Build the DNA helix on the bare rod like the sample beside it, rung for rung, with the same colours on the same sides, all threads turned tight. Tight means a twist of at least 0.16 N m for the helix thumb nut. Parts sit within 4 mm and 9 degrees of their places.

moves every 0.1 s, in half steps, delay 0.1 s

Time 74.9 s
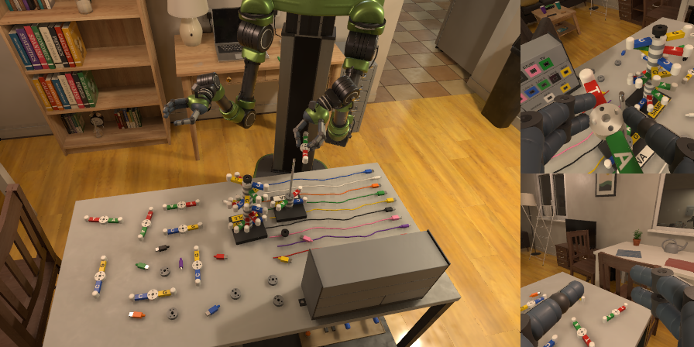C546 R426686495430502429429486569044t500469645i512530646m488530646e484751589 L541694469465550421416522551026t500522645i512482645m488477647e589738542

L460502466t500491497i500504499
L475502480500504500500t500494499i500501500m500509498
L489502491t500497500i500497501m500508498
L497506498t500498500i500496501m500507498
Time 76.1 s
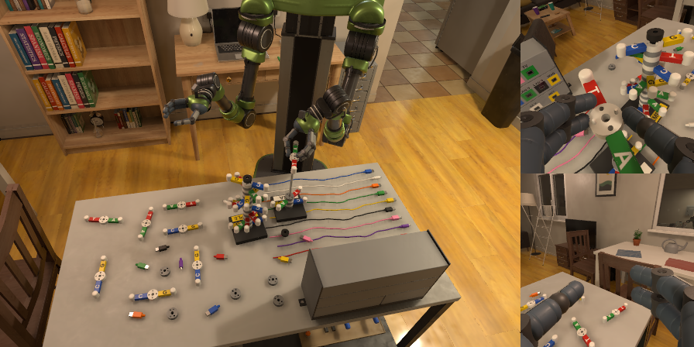C546 R426686495430502429429486569044t500469645i512530646m488530646e484751589 L533698463463550422418522553026t500522646i512482646m488477647e587738542

Lt500498499i500499500m500504499
Lt500499500
Li500498500
L502504501i500499500
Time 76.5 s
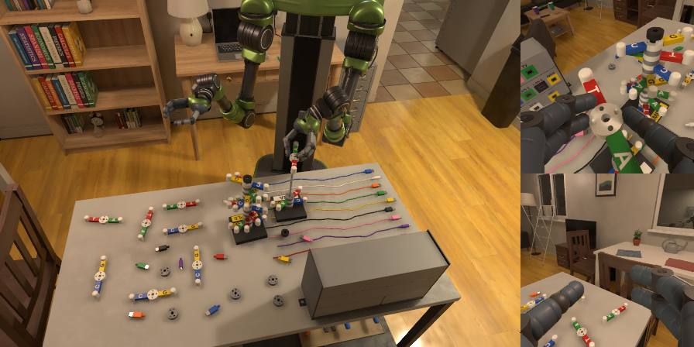C546 R426686495430502429429486569044t500469645i512530646m488530646e484751589 L533698463463550422418522553027t500523646i512481646m488477647e587738542

L502524501t500497499
L502552501
L502584501
L502606501t500497499i500501500m500505499
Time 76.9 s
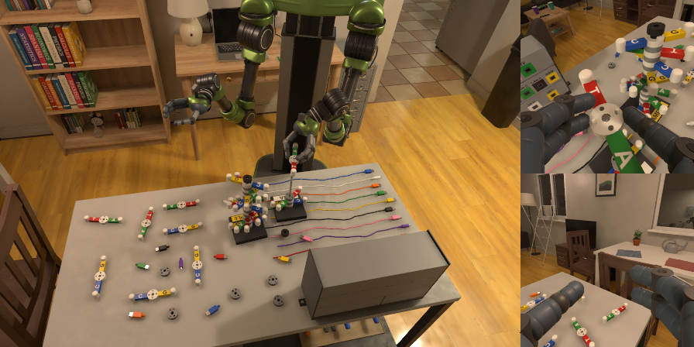C546 R426686495430502429429486569044t500469645i512530646m488530646e484751589 L533704463463550422418522553027t500523646i512480646m488477647e589741547

L502620504t500496499
L502624504i500502500m500506499
L502624504
L502620501m500505498
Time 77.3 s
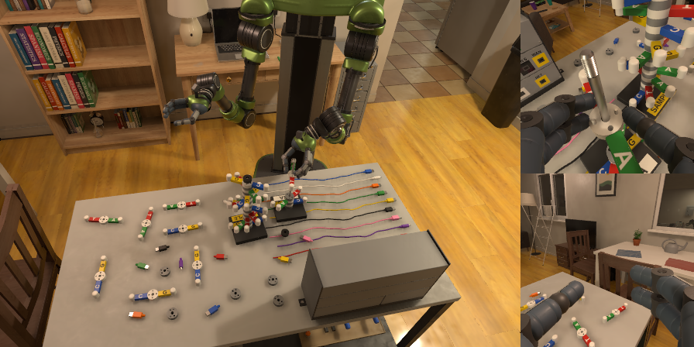C546 R426686495430502428429486569044t500469645i512530646m488530646e484751589 L533724463463550422418522553026t500523645i512482646m488477647e595748560

L502600501t500497499i500499500
L502576501t500498500m500504499
L502550501i500498500
L501532503i500499500
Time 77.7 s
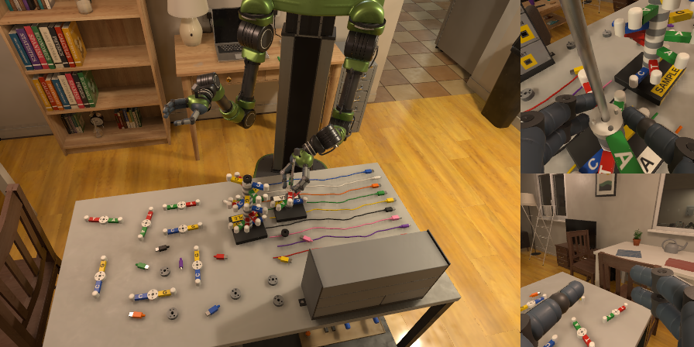C546 R426686495430502429429486569044t500469645i512530646m488530646e484751588 L533741463463550422418522553027t500523646i512481646m488477647e598751568

L501522503t500497499
L501518503t500498499
L502512501m500503499
L502504501i500499500
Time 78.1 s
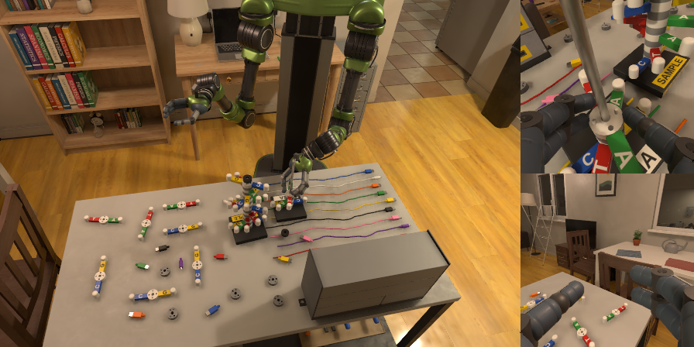C546 R426686495430502429429486569044t500469645i512530646m488530646e484751588 L533746463463550422418522553027t500523646i512481646m488477647e598751569

Lt500497499i500501500m500505499
Lt500495499i500502500m500506499
Lt500493498i500504499m500508498
Lt500495499i500502500m500506499
Lt500499500i500499500m500502500
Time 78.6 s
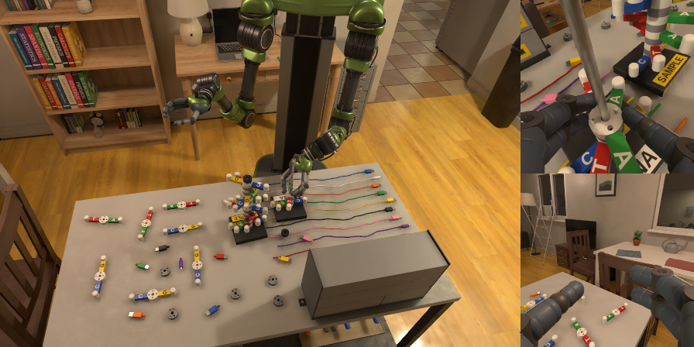C546 R426686495430502429429486569044t500469645i512530646m488530646e484751589 L533746463463550422418522553025t500522645i512483646m488477647e599751569

Lt500502500i500497500m500499500
Lt500503500i500495500m500498500
Lt500504500i500495500m500497499
Lt500505500i500494501m500496500
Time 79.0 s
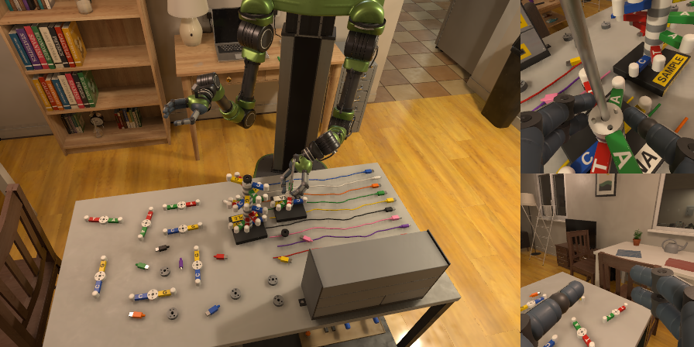C546 R426686495430502429429486569044t500469645i512530646m488530646e484751589 L533746463463550422418522553031t500525645i512479646m488475647e599751569

Li500493501m500496500
Lt500503500m500498500
hold
Li500498500
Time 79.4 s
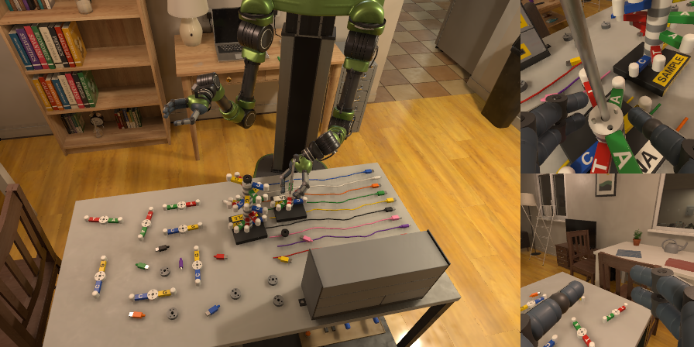C546 R426686495430502429429486569044t500469645i512530646m488530646e484751588 L533746463463550422418522553040t500529645i512472647m488472647e599751569

L501496503t500502500i500497500m500498500
L504478505
L507458511
L518446532
L530446551
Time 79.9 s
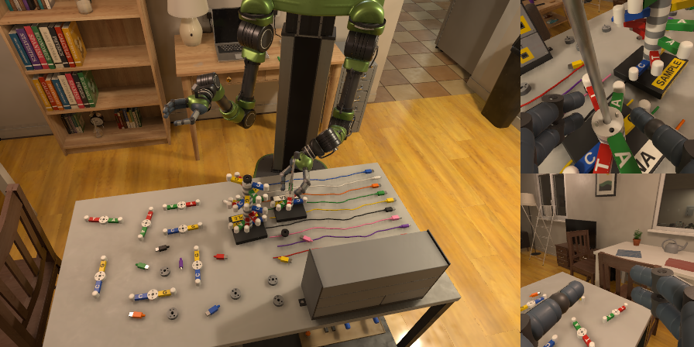C546 R426686495430502429429486569044t500469645i512530646m488530646e484751588 L534741465463550422418522553044t500531645i512470647m488470647e598751569

L545444553511488502500
L556436534524476503500
L569436495539464505500
L577440455546458505500
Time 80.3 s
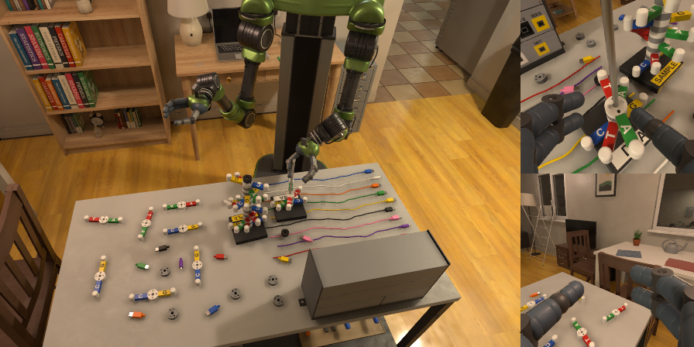C546 R426686495430502429429486569044t500469645i512530646m488530646e484751589 L543731471471558424412515546044t500531645i512470647m488470647e599751567

L572456425551452505500
L561474408551452505500
L538498404552450506500
L516516402550452507500
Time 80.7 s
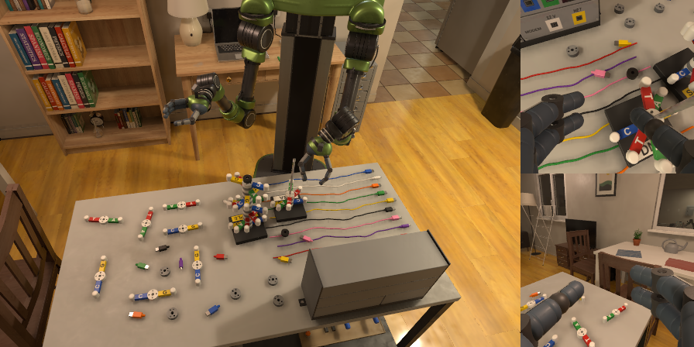C546 R426686495430502428429486569044t500469645i512530646m488530646e484751588 L555726457488579440402501521044t500531645i512470647m488470647e595742546

L486536405550452507500
L460550408550452507500
L431564418548452506500
L411570427546454505500
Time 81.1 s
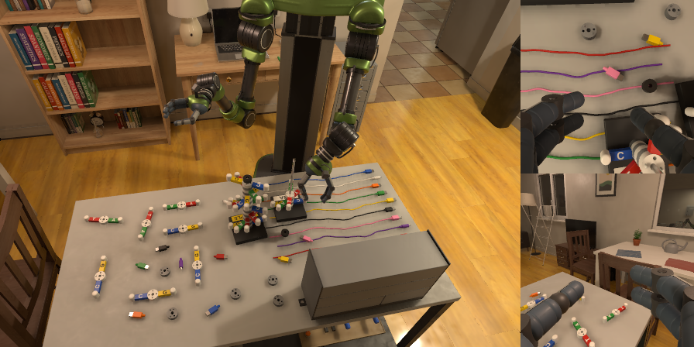C546 R426686495430502429429486569044t500469645i512530646m488530646e484751589 L550734441498594465401495491044t500531645i512470647m488470647e589730531

L398576440544456506500
L395576452542460505500
L412572467536464506500
L437560480530470504500
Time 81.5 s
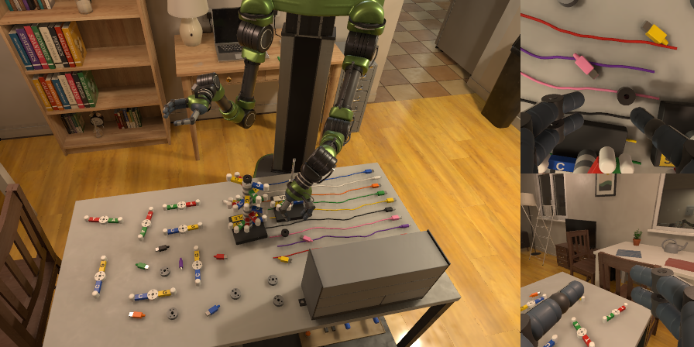C546 R426686495430502429429486569044t500469645i512530646m488530646e484751589 L533747431501600492406499465044t500531645i512470647m488470647e579715520

L465540492518480504500
hold
hold
hold
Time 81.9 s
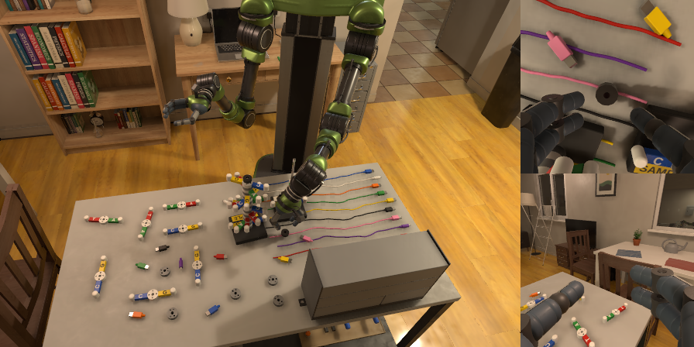C546 R426686495430502429429486569044t500469645i512530646m488530646e484751589 L528752430500600500410500457044t500531645i512470647m488470647e577710517

hold
L501524503
L500548500
L500564500
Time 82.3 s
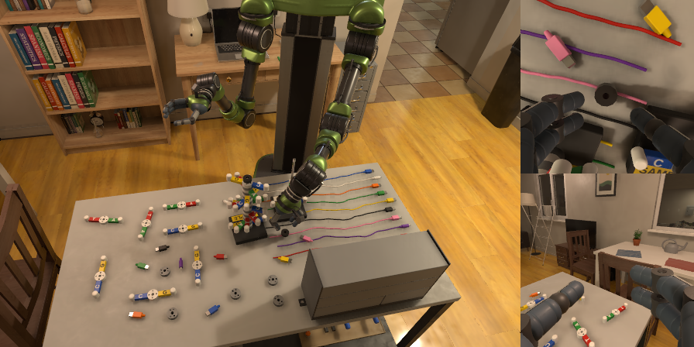C546 R426686495430502429429486569044t500469645i512530646m488530646e484751589 L528756431500600500410500457044t500531645i512470647m488470647e577711517

L500556500
L502542501
L501530503t500496500i500504500m500505500
L503516502t500489500i500512500m500512500
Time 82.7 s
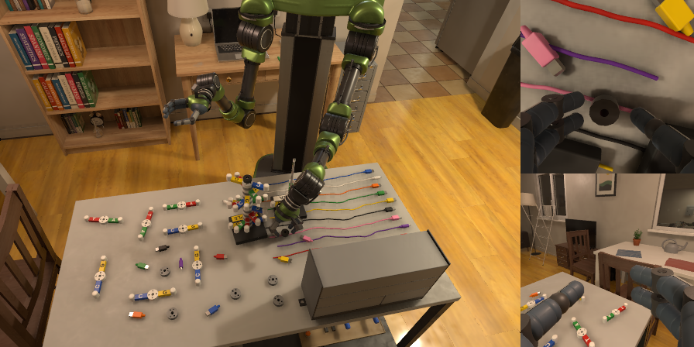C546 R426686495430502429429486569044t500469645i512530646m488530646e484751589 L528765430500600500410500457043t500530645i512470647m488471647e577711518

Lt500492498i500506499m500507498
L502500501t500498500i500502500m500503500
Lt500498500i500502500m500502500
L501498503t500487496i500511497m500511497
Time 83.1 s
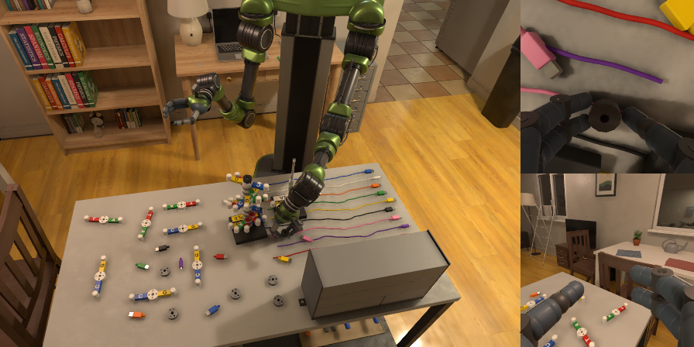C546 R426686495430502429429486569044t500469645i512530646m488530646e484751589 L528766430500600500410500457029t500524645i512477646m488478647e577711518

Lt500498500i500503500m500503500
Lt500496499i500504499m500505499
Lt500485494i500511496m500513495
Lt500474487i500520492m500521491
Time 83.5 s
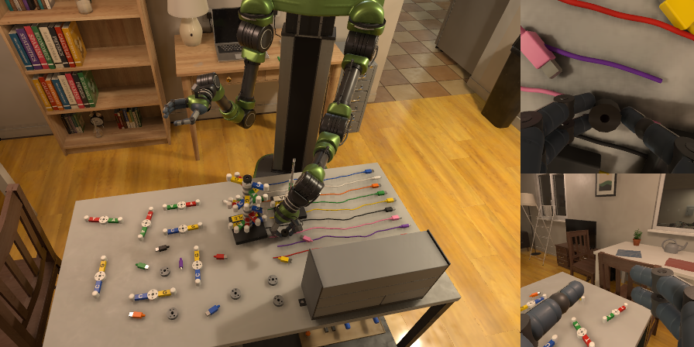C546 R426686495430502429429486569044t500469645i512530646m488530646e484751589 L528766430500600500410500457021t500519644i512481646m488481646e577712518

L502496501t500476489i500518493m500520492
L502486501t500478490
L505472503t500479491
L515456507
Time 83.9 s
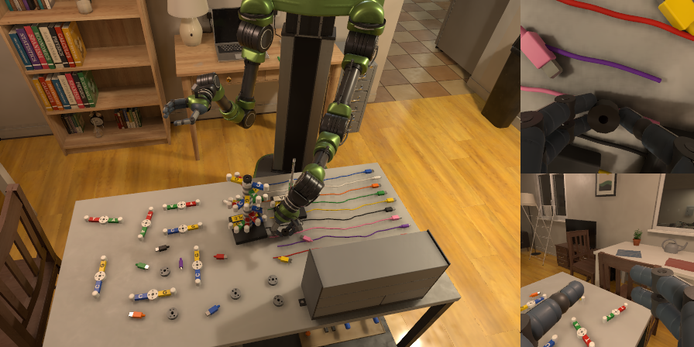C546 R426686495430502429429486569044t500469645i512530646m488530646e484751589 L528764430500600500410500457019t500518643i512482645m488481646e577711518

L531448514
L567454529
L600468543t500480491i500517494
L627478552
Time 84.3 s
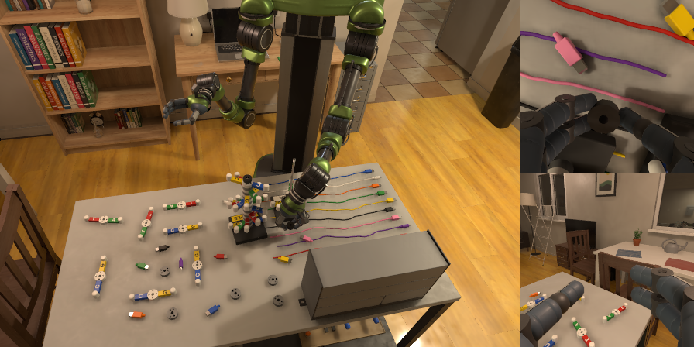C546 R426686495430502428429486569044t500469645i512530646m488530646e484751589 L537757434500600499410500457019t500518643i512482645m488481646e582719522

L637482556
L638484559
L633488558
L616500552
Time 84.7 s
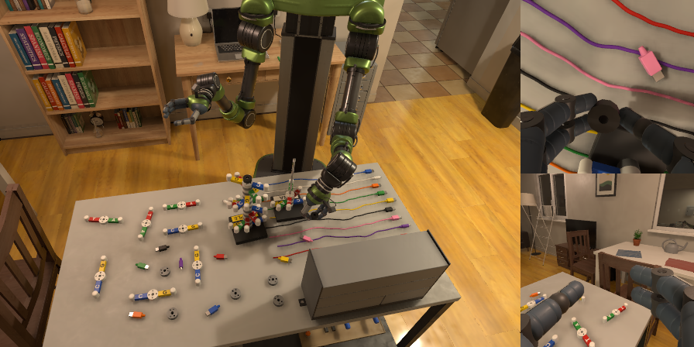C546 R426686495430502428429486569044t500469645i512530646m488530646e484751589 L560754444500600499410499457019t500518643i512482646m488481646e594731530

L593514543
L558534528
L527548514t500483494i500514495m500518494
L507548504t500488496i500511496m500514495
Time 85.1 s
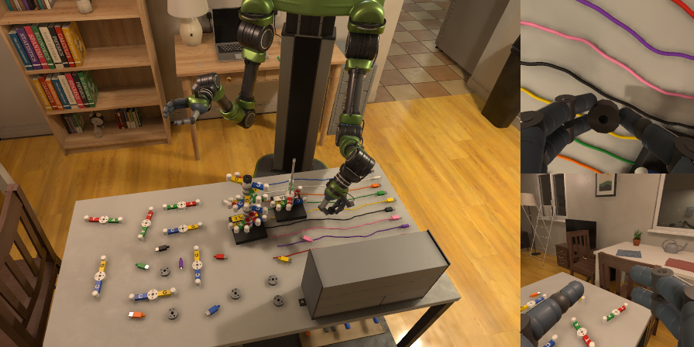C546 R426686495430502428429486569044t500469645i512530646m488530646e484751589 L573758449500600500410500457020t500518643i512482646m488481646e600736536

L502540501
L500528500i500510497
L501522503t500490497i500508498m500510497
Lt500497499i500503499m500503499
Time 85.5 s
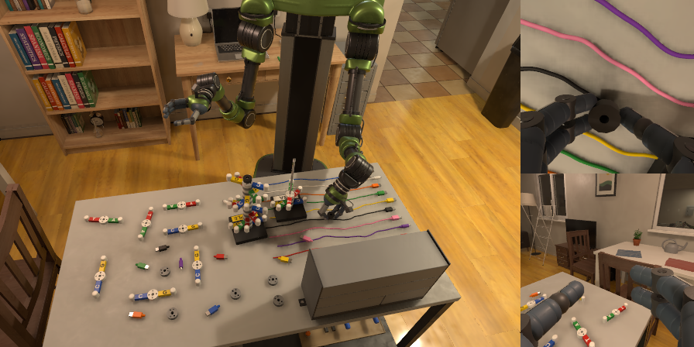C546 R426686495430502428429486569044t500469645i512530646m488530646e484751589 L573765449500600500410500457020t500519644i512482646m488481646e600737538

L501504503t500501500i500499500m500499500
Lt500502500i500498500m500498500
Lt500503500i500497500m500497500
Lt500504500i500496500m500496500
Lt500508500i500492500m500492500
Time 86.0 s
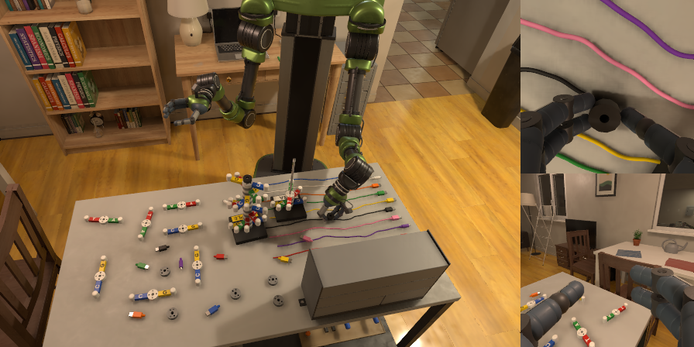C546 R426686495430502429429486569044t500469645i512530646m488530646e484751589 L573765449500600500410500457026t500522644i512479646m488478646e600738538

Lt500507501i500492500
Lt500506501m500494500
Lm500497500
hold
